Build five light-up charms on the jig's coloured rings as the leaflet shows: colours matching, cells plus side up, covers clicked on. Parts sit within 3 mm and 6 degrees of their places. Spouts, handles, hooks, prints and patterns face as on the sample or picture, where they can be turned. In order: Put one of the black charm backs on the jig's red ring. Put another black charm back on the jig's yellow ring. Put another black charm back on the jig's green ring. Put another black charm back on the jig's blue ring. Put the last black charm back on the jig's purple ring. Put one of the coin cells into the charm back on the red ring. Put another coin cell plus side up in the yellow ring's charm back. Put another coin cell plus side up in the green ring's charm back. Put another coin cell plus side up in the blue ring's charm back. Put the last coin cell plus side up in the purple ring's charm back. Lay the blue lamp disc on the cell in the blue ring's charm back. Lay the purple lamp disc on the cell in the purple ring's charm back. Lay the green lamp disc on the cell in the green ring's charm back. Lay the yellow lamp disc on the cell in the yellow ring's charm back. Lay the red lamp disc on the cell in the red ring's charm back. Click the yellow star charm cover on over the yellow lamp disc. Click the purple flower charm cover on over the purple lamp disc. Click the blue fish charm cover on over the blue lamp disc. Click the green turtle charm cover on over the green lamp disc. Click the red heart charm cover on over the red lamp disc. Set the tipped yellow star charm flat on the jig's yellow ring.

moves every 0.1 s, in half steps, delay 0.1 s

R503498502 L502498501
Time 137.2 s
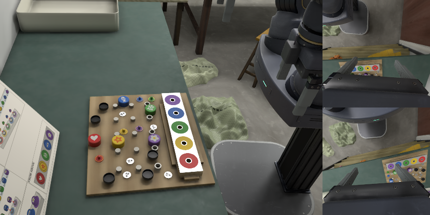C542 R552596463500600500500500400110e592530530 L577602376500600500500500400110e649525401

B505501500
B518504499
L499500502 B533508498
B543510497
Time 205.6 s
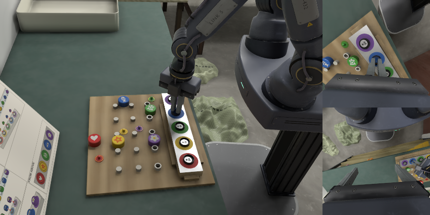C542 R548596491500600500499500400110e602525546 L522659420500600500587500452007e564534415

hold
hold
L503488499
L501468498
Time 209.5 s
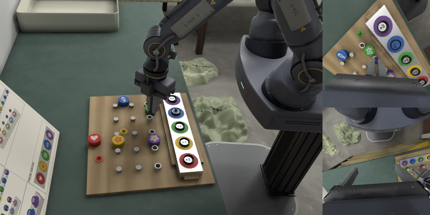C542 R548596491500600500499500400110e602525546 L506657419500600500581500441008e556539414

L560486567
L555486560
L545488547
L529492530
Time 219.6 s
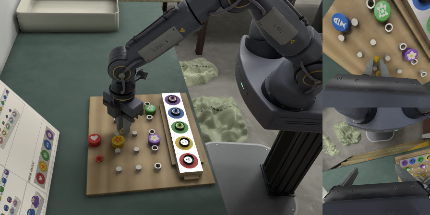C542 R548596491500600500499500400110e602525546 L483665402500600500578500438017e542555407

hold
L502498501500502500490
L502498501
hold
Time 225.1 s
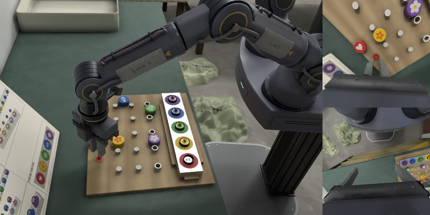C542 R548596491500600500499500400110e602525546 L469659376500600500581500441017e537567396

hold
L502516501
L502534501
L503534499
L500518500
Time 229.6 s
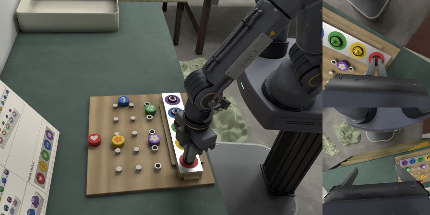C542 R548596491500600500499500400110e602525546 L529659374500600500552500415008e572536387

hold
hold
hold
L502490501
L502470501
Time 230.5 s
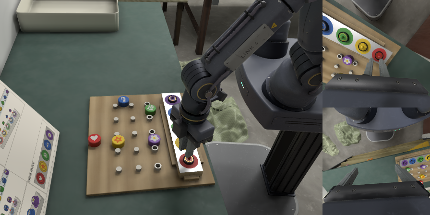C542 R548596491500600500499500400110e602525546 L525654376500600500556500417017e574534389

L417508531500470500500
L415508531499468502500
L413508530499466502500
L410510531502466501500
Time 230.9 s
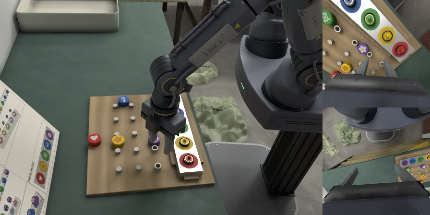C542 R548596491500600500499500400110e602525546 L507656382500600500573500432045e561539394

L412510532502468501500
L412508532500468500500
L421506528499472502500
L435506525499478502500
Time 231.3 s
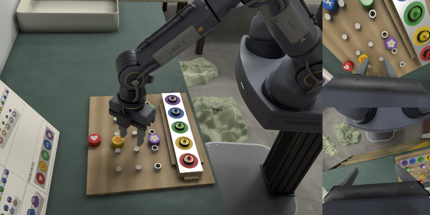C542 R548596491500600500499500400110e602525546 L488658388501600500587499451045e549549401

L459504515499484502500
L482500508
L497498501
hold
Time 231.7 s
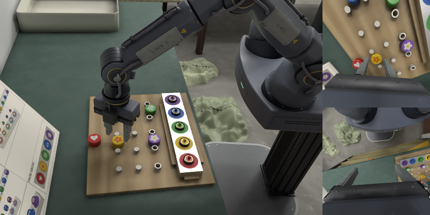C542 R548596491500600500499500400110e602525546 L480659391500600500592500460045e543555405

hold
hold
L502516501
L503532499
L503532499
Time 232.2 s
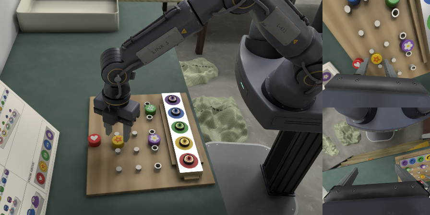C542 R548596491500600500499500400110e602525546 L480660391500600500592500460045e542555405

L503518499
L502506501
hold
hold
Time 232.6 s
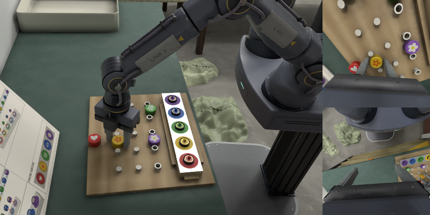C542 R548596491500600500499500400110e602525546 L480665391500600500592500460045e541558404

L502498501500500500482
hold
hold
hold
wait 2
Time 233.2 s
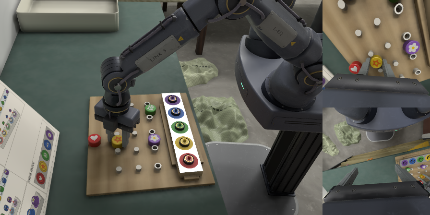C542 R548596491500600500499500400110e602525546 L480665391500600500592500460035e541558404

L503496499
L503482499
L504464500
L525458501
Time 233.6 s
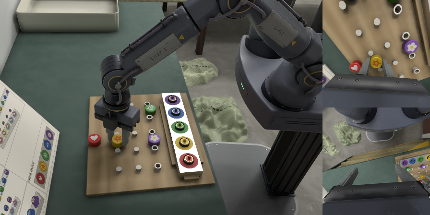C542 R548596491500600500499500400110e602525546 L480663391500600500592500460035e541557404

L552464498500502500500
L580478498e550446483
L600490498501504498500e558446480
L608492498501504498500
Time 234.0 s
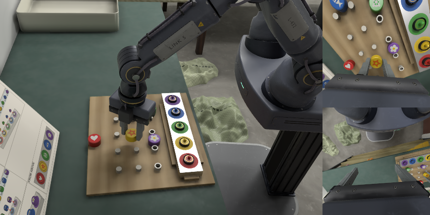C542 R548596491500600500499500400110e602525546 L493657390500600500591500459035e549547403

L610488497500504500500
L610484497500504500500
L605482499501504498500
L590484497501504498500
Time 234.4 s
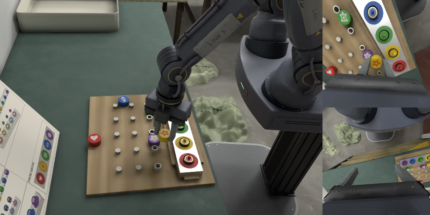C542 R548596491500600500499500400110e602525546 L516655390499600500590501456035e563537400

L566490499500504500500
L537496501
hold
hold
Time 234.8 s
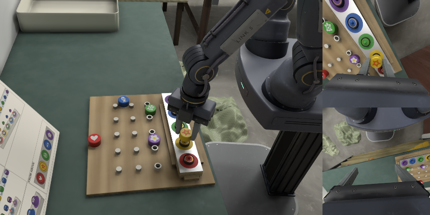C542 R548596491500600500499500400110e602525546 L527653389499600500589501454035e573531398

hold
L503512499
L501524498
L500528500
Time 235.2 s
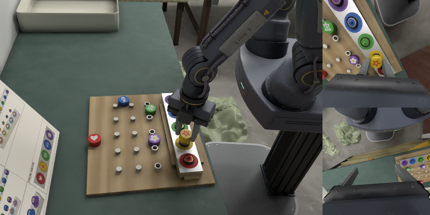C542 R548596491500600500499500400110e602525546 L527655389500600500589500454035e573532398

L500524500
L502524501
L502524501
L503524502
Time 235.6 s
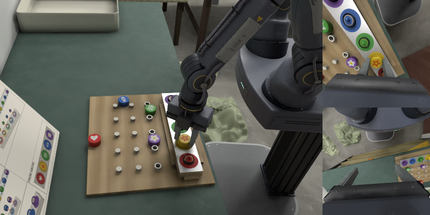C542 R548596491500600500499500400110e602525546 L527659389499600500589501454035e568534397

hold
L503524499
hold
L503520499
L503510499
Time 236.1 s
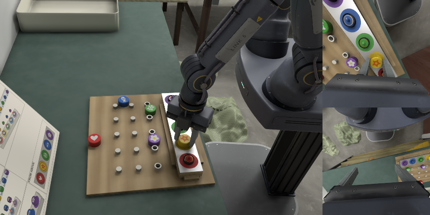C542 R548596491500600500499500400110e602525546 L527659389499600500589501454035e568534397

L504500500500500500510
L504498500500500500509
hold
L502498501
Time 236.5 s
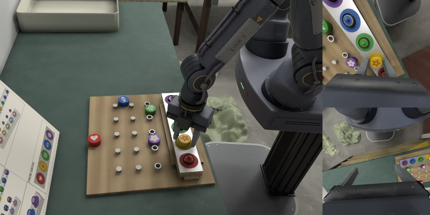C542 R548596491500600500499500400110e602525546 L527659389500600500589500454045e568534398

L502494501
L502478501
L497464501
L481476505
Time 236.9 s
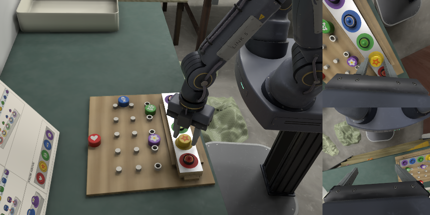C542 R548596491500600500499500400110e602525546 L527656389500600500589500454044e570533398

L457500510500502500500
L431518515
L416522518500502500500
L424518516500502500500
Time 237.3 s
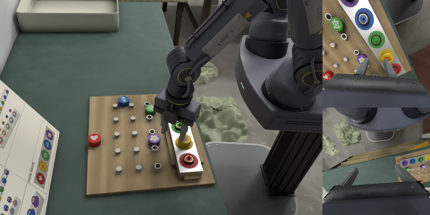C542 R548596491500600500499500400110e602525546 L517656391501600500588499453046e566535399

L441526514
L471518506
hold
hold
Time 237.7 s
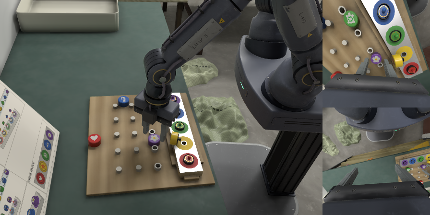C542 R547596491500600500499500400110e602525546 L506659394501600500588500452044e556541402

L502498501
hold
hold
L500516500
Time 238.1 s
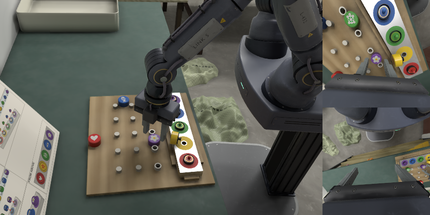C542 R548596491500600500499500400110e602525546 L506659394500600500588500452044e556541402

L502532501
L502530501
L502516501
L502506501
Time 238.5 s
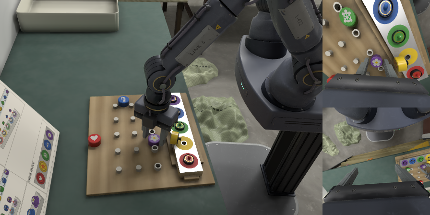C542 R548596491500600500499500400110e602525546 L506665394500600500588500452044e554544402

hold
hold
L501498498500500500482
hold
hold
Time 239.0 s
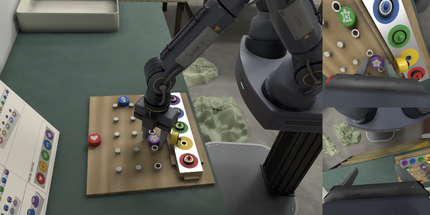C542 R548596491500600500499500400110e602525546 L506665394500600500588500452044e553544402

hold
hold
hold
L502496501
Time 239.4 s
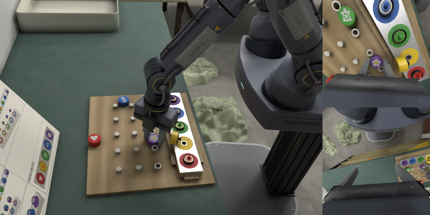C542 R548596491500600500499500400110e602525546 L506665394500600500588500452035e553544402

L502482501
L504464505500502500500
L510458522500506500500
L518464545500512500500
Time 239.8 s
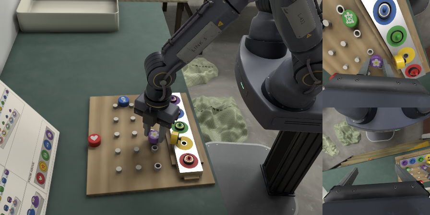C542 R548596491500600500499500400110e602525546 L506660394500600500587500451035e555542402

L524478570498518499500
L530490587500522500500
L532488595500522500500
L534478596500524500500
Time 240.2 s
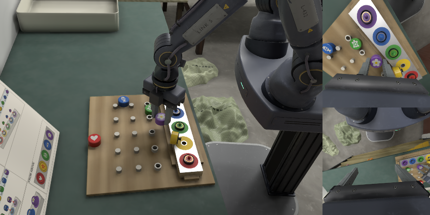C542 R548596491500600500499500400110e602525546 L511657410500600500580500440035e560537408

L534476596500524500500
L533480594500524500500
L527490576500520500500
L521500556501514498500
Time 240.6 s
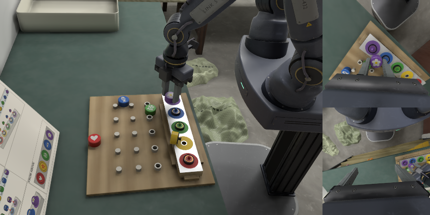C542 R548596491500600500499500400110e602525546 L518652430500600499568500427035e565533416

L512504530
L505500512502502501500
L502498501
hold
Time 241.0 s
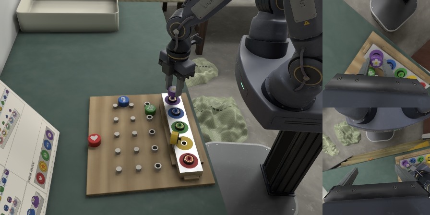C542 R548596491500600500499500400110e602525546 L520653435500600500565500424035e566533419

hold
hold
L501514498
L501528498
L501530498
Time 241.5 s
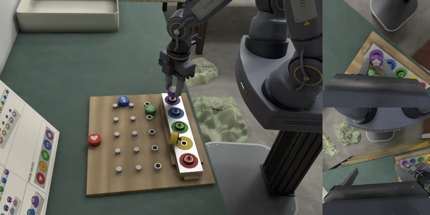C542 R548596491500600500499500400110e602525546 L520654435500600500565500424035e565533419

L500524500
L502524501
L500524500
L501524498
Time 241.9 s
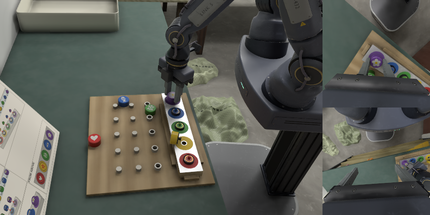C542 R548596491500600500499500400110e602525546 L520659435500600500565500424035e561535421

hold
hold
hold
L501528498
L501532498
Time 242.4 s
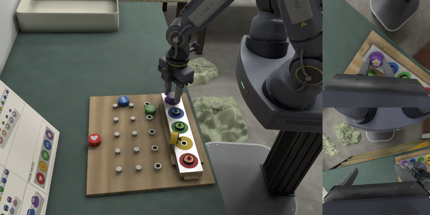C542 R548596491500600500499500400110e602525546 L520659435500600500565500424035e561535421

L501532498
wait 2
L501516498
L501502498500500500510
L501500498500500500509
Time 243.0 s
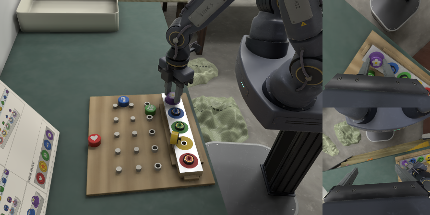C542 R548596491500600500499500400110e602525546 L520659435500600500565500424035e561536421

hold
hold
hold
L503498499
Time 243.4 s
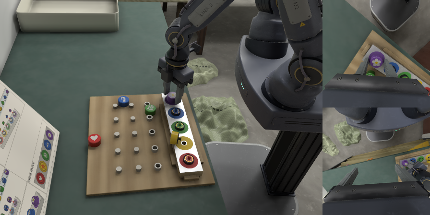C542 R548596491500600500499500400110e602525546 L519659435500600500565500424045e561536421

L503494499
L503478499
L498464499500502500500
L481474501500510500500
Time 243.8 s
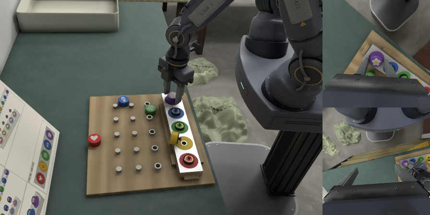C542 R548596491500600500499500400110e602525546 L520657435500600500565500424044e562535420

L461496500500520500500
L436508499500530500500
L418512498500538500500
L411512497500542500500
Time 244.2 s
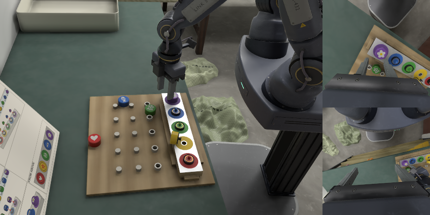C542 R548596491500600500499500400110e602525546 L511655435500600500554500416044e560537419

L411512497499542502500
L411512497499542502500
L413512498500540500500
L429510498500534500500
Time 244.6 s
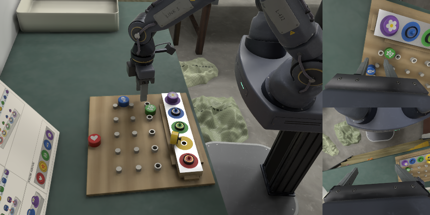C542 R548596491500600500499500400110e602525546 L492658434500600500526500403044e548547417

L448506498502526501500
L470502499501514503500
hold
hold
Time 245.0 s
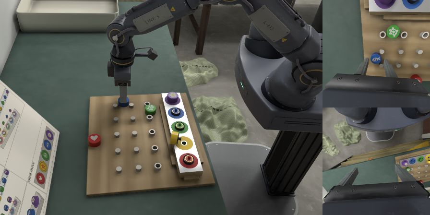C542 R548596491500600500499500400110e602525546 L480659434501600500507500400044e541555416

hold
L503516499500506500500
L503532499500510500500
L503532499
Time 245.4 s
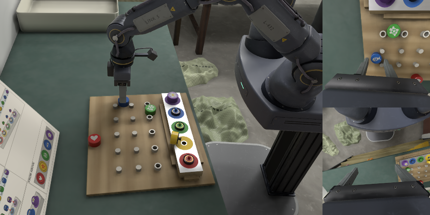C542 R548596491500600500499500400110e602525546 L480660434500600500505500400044e541555416

L502518501
hold
hold
L503498499500500500482
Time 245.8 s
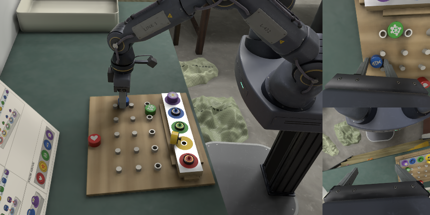C542 R548596491500600500499500400110e602525546 L480665434500600500502500400044e539558417

hold
hold
hold
hold
hold
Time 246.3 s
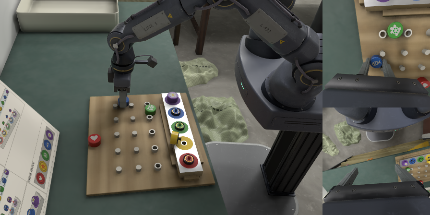C542 R548596491500600500499500400110e602525546 L480665434500600500502500400035e539558417

L500496500
L500480500
L505464499
L525460494500504500500
L547466486500510500500
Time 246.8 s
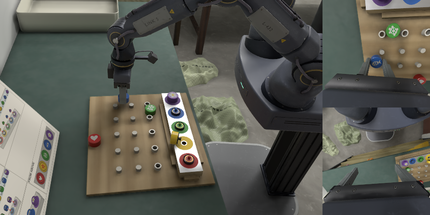C542 R548596491500600500499500400110e602525546 L481660434500600500502500400035e541556416

L571478477500514500500
L589490471500518500500
L597492469500518500500
L598488467500518500500
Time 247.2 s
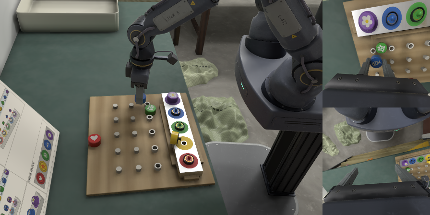C542 R548596491500600500499500400110e602525546 L496657429499600500491500400035e550546411

L598484467498520499500
L595482468499520497500
L580486475501516498500
L562490481500512500500
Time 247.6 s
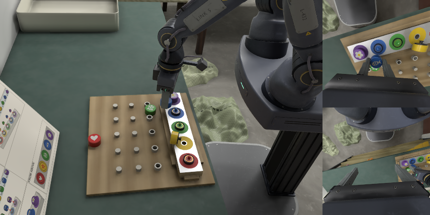C542 R548596491500600500499500400110e602525546 L516654422500600500477500403035e562536404

L534494490
hold
hold
hold
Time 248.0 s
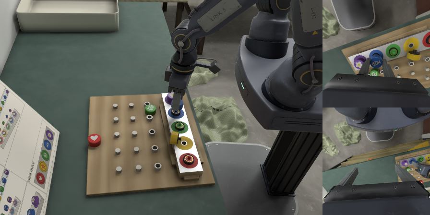C542 R548596491500600500499500400110e602525546 L522653420500600500474500404035e568533401

L499514502
L499526502500502500500
L500528500
L500524500
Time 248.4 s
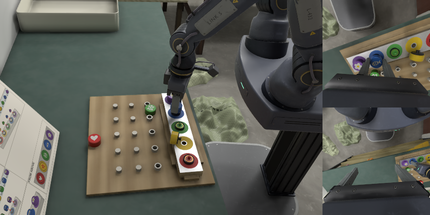C542 R548596491500600500499500400110e602525546 L522656420500600500473500404035e566534402

L503528499
L500534500
L500532500
L500530500
